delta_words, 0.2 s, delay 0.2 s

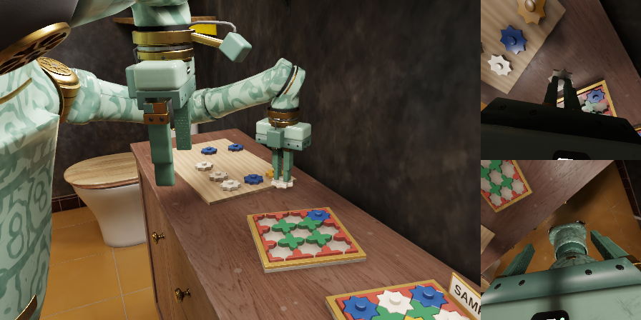R -86 169 457, 0 100 0, -4 0 -100, 110. L 85 344 797, 0 100 0, 84 0 -55, 12. Base. Camera 1169, -1 36 93, 100 3 0

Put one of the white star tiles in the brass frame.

R right 0 tipaway 0 L right 45 down 4 near 90 cw 2 tipright 1 close 12 B500500500
